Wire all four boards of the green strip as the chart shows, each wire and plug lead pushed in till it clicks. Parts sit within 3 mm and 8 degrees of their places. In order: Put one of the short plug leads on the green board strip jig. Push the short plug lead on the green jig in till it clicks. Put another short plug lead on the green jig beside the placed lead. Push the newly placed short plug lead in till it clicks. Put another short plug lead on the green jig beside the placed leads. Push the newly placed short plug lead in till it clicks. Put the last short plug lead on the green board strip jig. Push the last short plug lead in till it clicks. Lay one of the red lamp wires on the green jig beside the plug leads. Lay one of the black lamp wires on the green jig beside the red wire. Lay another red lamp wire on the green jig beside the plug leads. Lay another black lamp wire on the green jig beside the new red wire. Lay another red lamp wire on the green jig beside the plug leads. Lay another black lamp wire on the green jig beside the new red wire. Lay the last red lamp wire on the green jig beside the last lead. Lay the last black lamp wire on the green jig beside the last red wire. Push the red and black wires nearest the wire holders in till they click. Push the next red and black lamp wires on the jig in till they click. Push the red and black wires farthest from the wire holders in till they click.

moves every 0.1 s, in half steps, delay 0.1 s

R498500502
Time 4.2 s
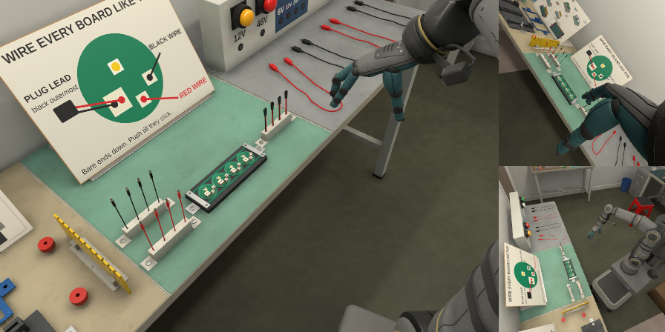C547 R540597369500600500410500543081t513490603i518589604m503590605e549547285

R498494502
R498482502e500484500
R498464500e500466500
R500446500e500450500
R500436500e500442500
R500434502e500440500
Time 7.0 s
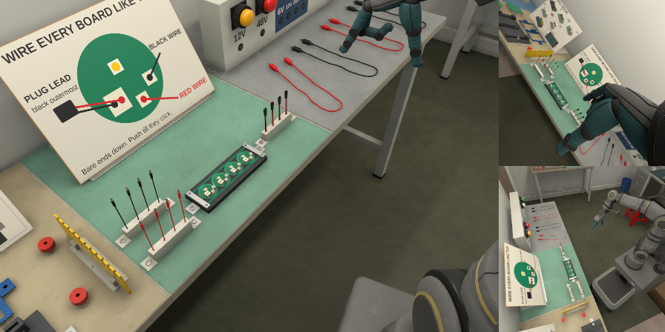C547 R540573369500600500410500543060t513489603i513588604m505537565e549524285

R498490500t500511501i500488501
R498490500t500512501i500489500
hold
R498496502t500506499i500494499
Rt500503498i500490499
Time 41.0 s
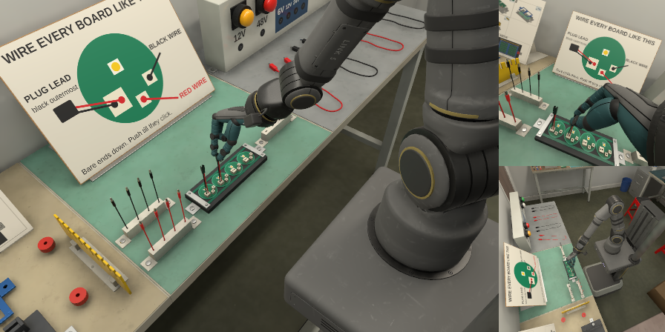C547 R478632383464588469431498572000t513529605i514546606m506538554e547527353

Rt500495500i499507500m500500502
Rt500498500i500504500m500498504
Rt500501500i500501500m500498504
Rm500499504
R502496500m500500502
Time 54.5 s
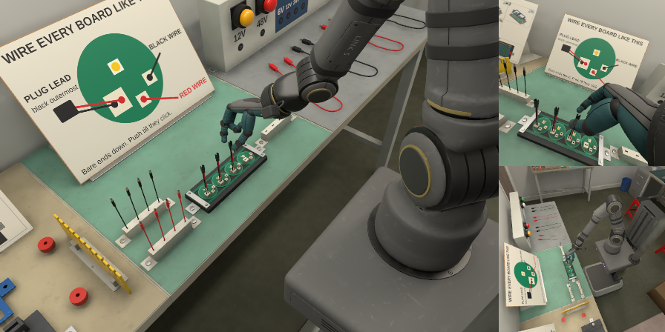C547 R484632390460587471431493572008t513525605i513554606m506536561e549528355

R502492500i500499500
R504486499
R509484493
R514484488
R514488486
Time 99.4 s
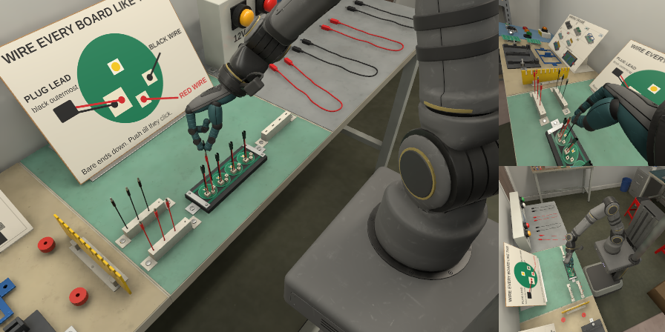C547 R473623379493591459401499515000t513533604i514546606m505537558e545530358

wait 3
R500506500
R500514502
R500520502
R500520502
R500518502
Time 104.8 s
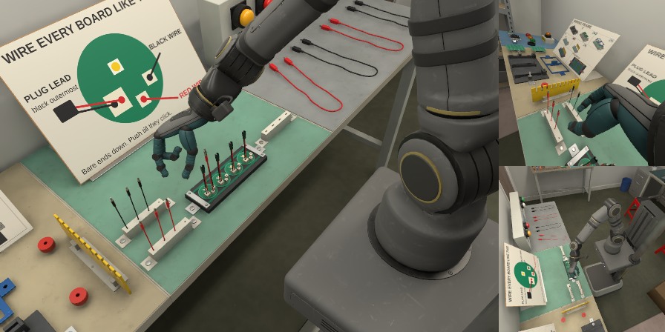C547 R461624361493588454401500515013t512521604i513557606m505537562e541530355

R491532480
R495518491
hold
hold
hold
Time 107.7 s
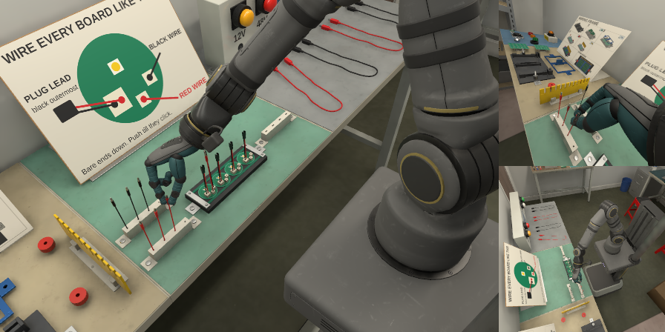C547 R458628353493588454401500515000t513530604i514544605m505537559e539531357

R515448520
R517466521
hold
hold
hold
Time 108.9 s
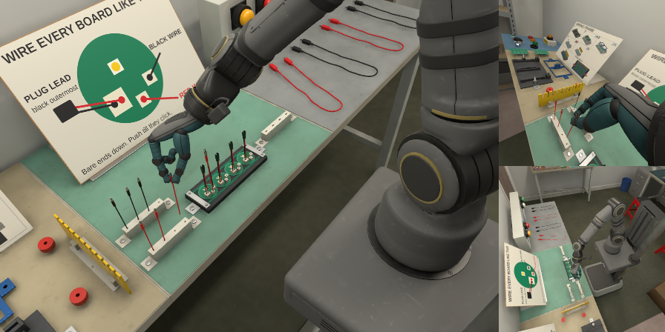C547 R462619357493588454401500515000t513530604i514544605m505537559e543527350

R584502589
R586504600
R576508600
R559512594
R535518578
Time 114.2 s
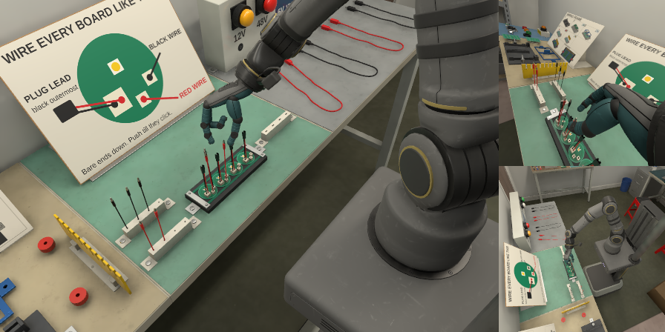C547 R480624384493590456401500515013t513521605i513558605m505537562e546531361

R433474472496498501500
R409488458494500501500
R392496448494500501500
R383500444494500501500
R381504444493500503500
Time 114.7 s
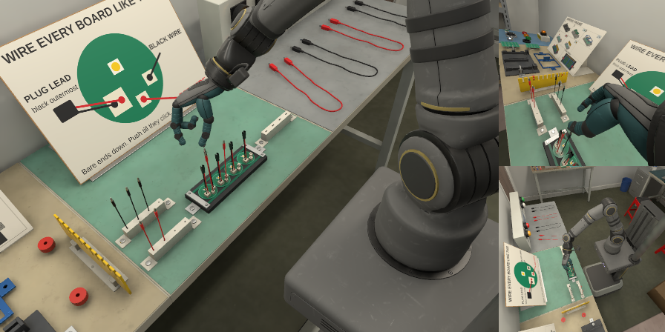C547 R465620378494588454401501515013t513521605i513558605m505537562e543531360

R389516447493500503500
R407536456
R430548465
R453552477
R471542488
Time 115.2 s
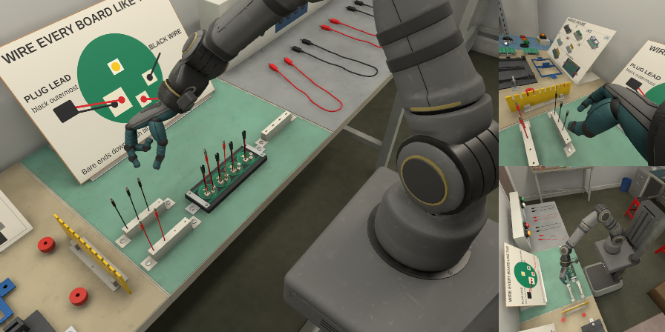C547 R446626369493587451401500514013t513521605i513558605m505537562e533537365

hold
R494512499
hold
hold
hold
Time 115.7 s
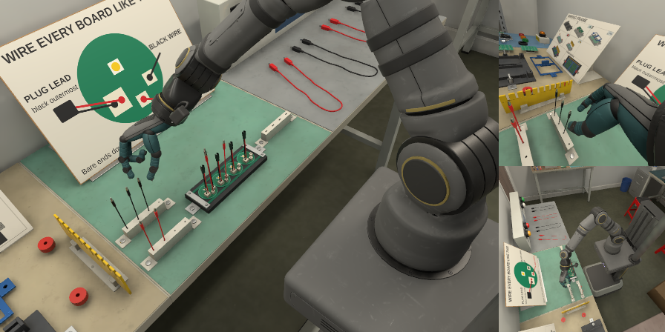C547 R444630368493587451401500515013t513521605i513558605m505537562e529541367

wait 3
R500504488t500505500i500495500
R499506478
R499506478t500505500i501495500
R500504484t500505500i501494500
Rt500505500i501495500
Ri500495500
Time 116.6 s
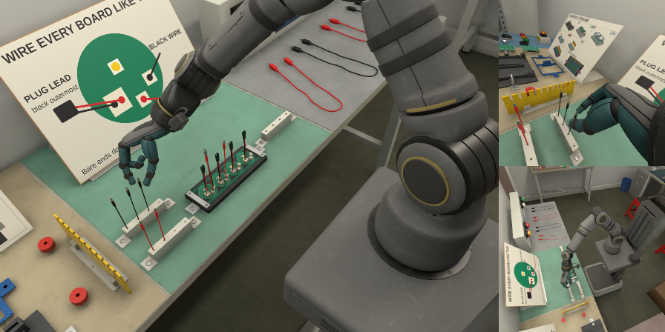C547 R443631365493587451401500515005t513527605i513552606m505537562e529541367

Rt499505500i500494500
Rt499505500i500495500
Rt500505500i501494499
Rt501503499i501496499
Rt501503498i501495498m500500499
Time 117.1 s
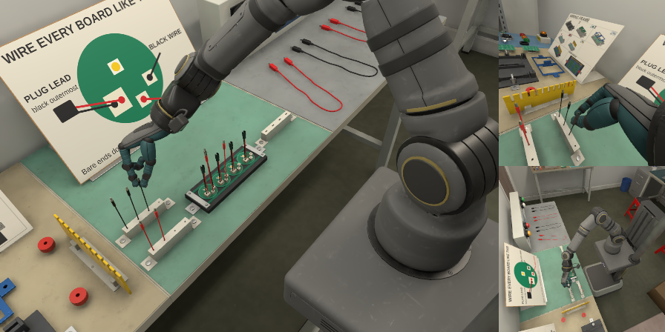C547 R444631365493587451401500515000t512532605i513546606m505537562e529541367

Rm500500498
Rm500500497
Ri500497499
hold
hold
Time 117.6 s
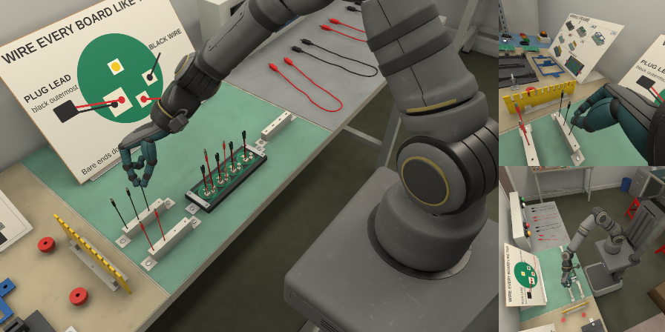C547 R444631365493587451401500515000t513531604i514545605m505537559e529541367

R500488502
R502474502
R502454502
R504440503
R510440512
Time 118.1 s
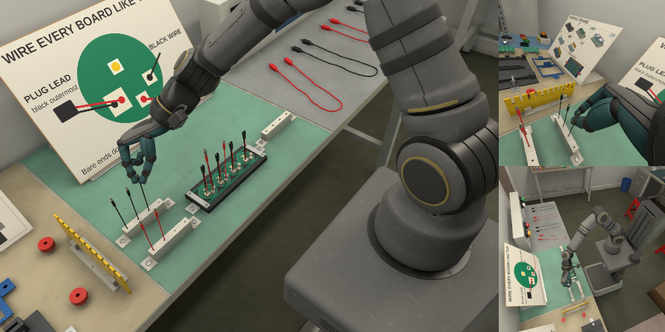C547 R444628365493587451401500515000t513531604i514545606m505537559e530539365

R515448518
R515466518
hold
R505492507
hold
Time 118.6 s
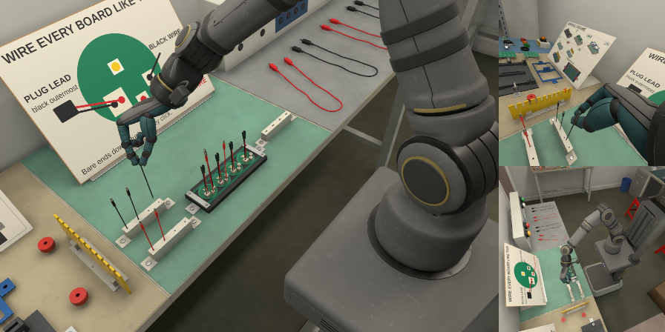C547 R446619367493587451401500515000t513531604i514545606m505537559e533535361

hold
hold
R513500510
R527500520502500502500
R549500538
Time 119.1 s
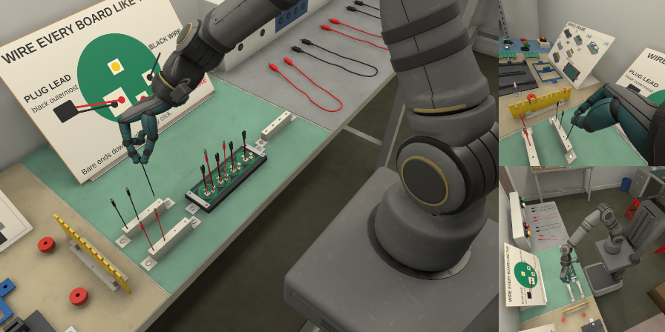C547 R447619368493587451401500515000t513531604i514545606m505537559e534535361

R567500550503500505500
R584502561505500505500
R593502568505500505500
R599502571507500505500
R599502569505500505500
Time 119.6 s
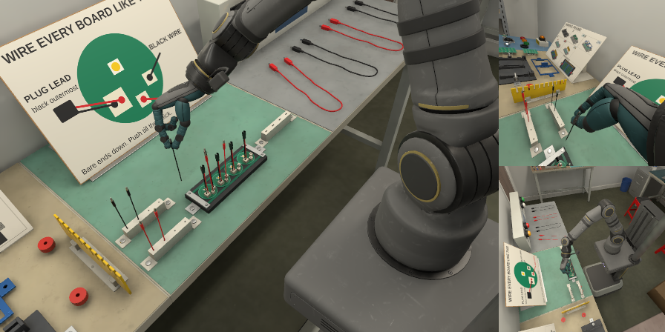C547 R460619378490588454401496515000t513531604i514545606m505537559e540533362

R593508556505500505500
R585514539
R570518520
R553518508
R534514501
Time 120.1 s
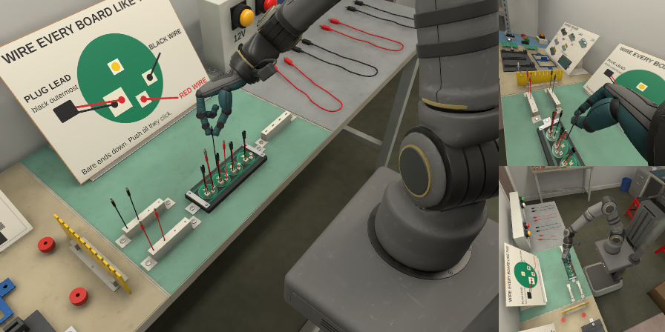C547 R477621387487589456401493515000t513531604i514545606m505537559e547531362

hold
hold
hold
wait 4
R500508500
R502514500
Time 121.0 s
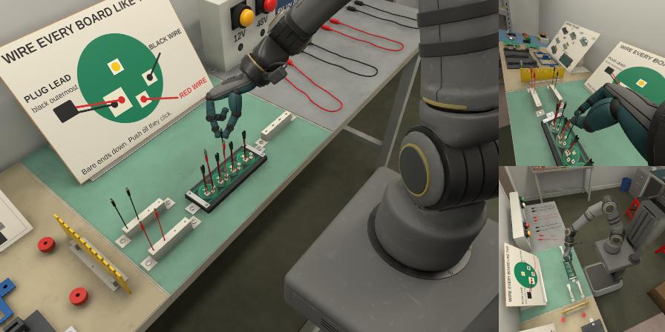C547 R480623387488589456401494515000t513531604i514545606m505537559e548531362

R502520500
R502520502
R500518502
R500514502
hold
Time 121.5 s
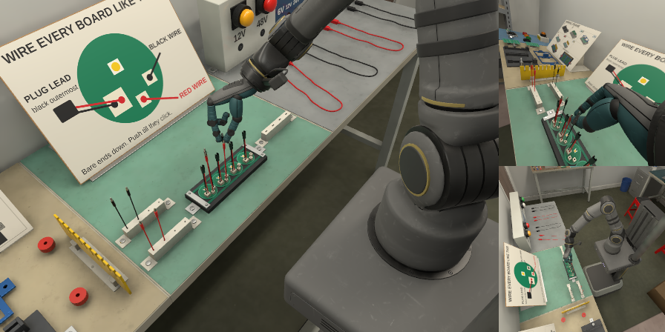C547 R480626387488589456401493515000t513531604i514545606m505537559e547532364

hold
hold
hold
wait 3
R500502500
R500504500
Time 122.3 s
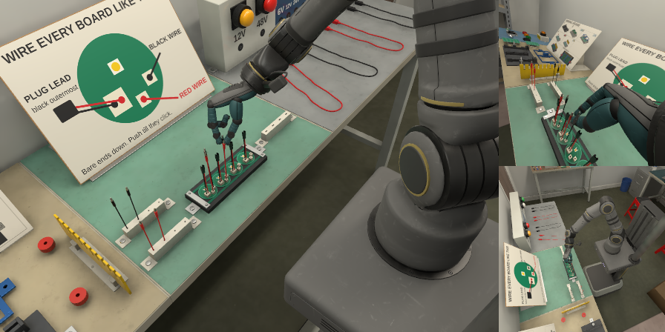C547 R480627387488589456401494515000t513531604i514545606m505537559e547533364

hold
hold
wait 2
Rt500502500i500498500
R500500502t501500500i500499500
Rt500499500i500501500
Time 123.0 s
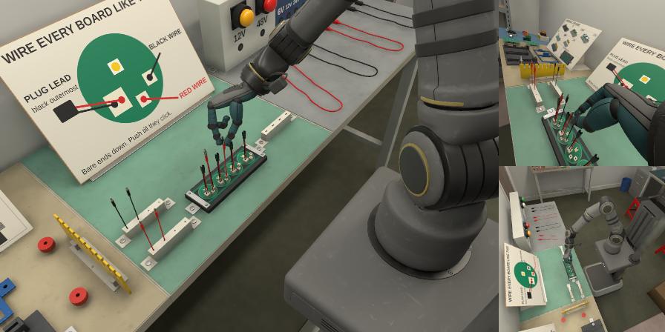C547 R480628387488589456401494515000t513531604i514546606m505537559e547533365

Rt500498500i500501500
Rt500498500i500504500
R500500500t500498500i499506500
Rt500491500i498517500m500500501
Ri499514499m500500502
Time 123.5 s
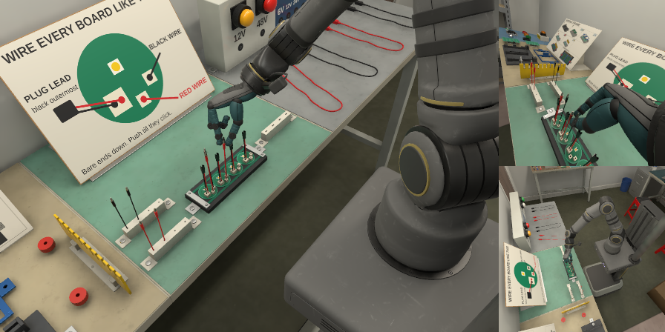C547 R480628387488589456401494515000t513528605i514545606m505537559e547533365

Rt500494500i500509499m500500503
Rt500498500i500503499
hold
hold
R500490502
R501472506
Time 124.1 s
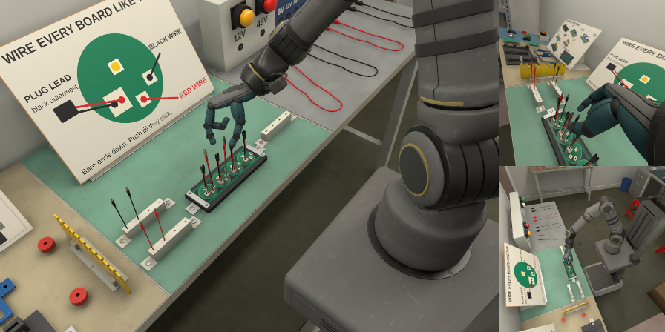C547 R480628387488589456401494515014t513521605i513558605m505537562e547533365

R496460499
R486456486
R469464461498500498500
R449476434497500495500
R434488411497500495500
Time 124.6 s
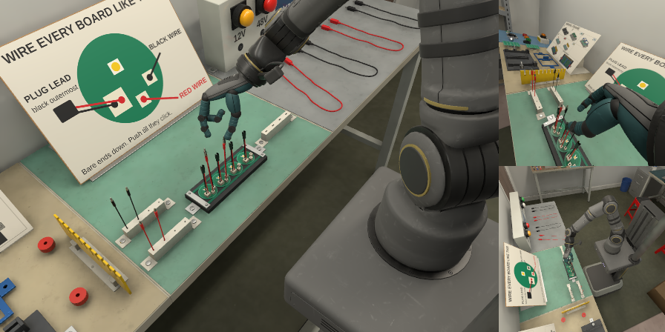C547 R478621384488589456401494515014t513521605i513558605m505537562e548530360

R423496394497500495500
R418500385495500493500
R417502381495500493500
R423512390
R435532406
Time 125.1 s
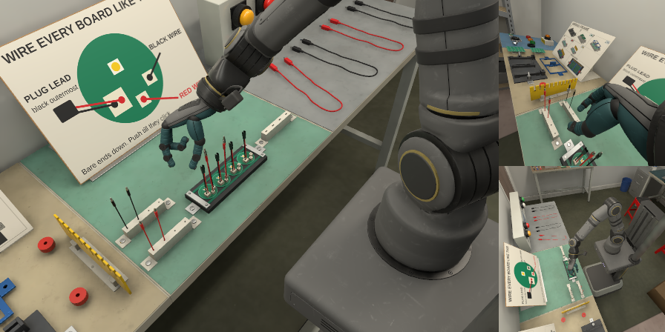C547 R463621364492588453401499515014t513521605i513558605m505537562e543529355

R450548428498500498500
R465554452
R478544470
R490528486
hold
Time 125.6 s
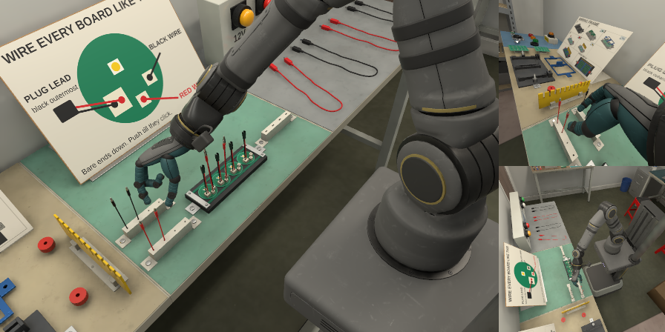C547 R454629352493588453401500515014t513521605i513558605m505537562e537532359

hold
hold
hold
hold
hold
R500498502
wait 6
R499502490t500507500i500495500
R499506480
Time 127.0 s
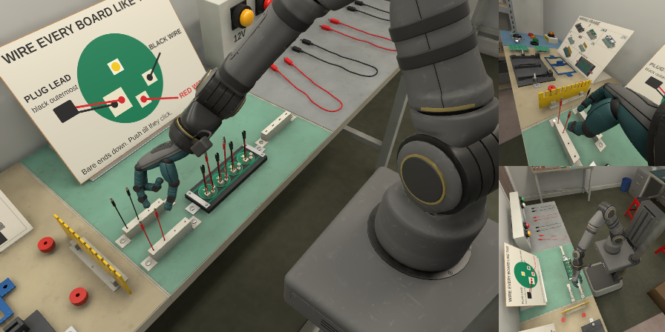C547 R454630351493588453401500515014t513521605i513558605m505537562e536533360

R499506478i500494500
R500504484t500506500i501494500
Rt500505500i501494500
Rt500505500i501494500
Rt500506500i501494500
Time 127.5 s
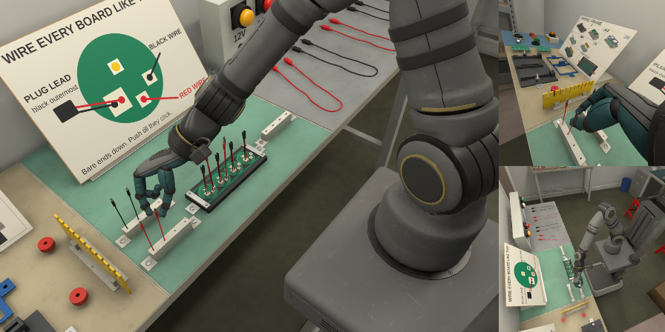C547 R454631348493588453401500515001t513529605i513550606m505537562e536533360

Rt500506500i501494500
Rt500503499i500497499
Rt500504498i500495498m500500499
Ri500497498m500500498
Rm500500497
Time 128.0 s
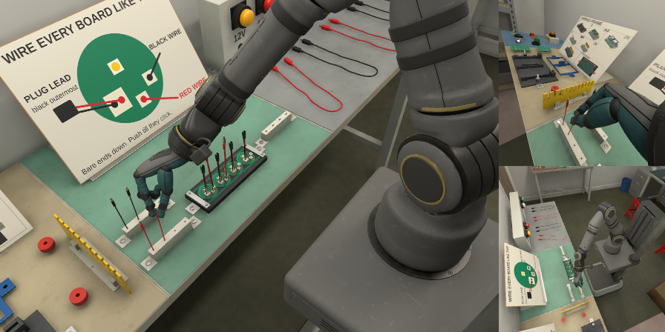C547 R454631348493588453401500515000t513531605i514545606m505537562e536533360

Ri500499499
hold
hold
R500488502
R502474502
R502454502
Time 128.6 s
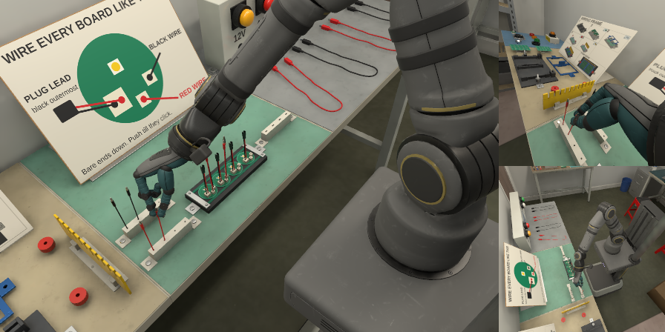C547 R454630348493588453401500515000t513530605i514544606m505537559e536533360

R504442503
R508440511
R515448518
R515466520
hold
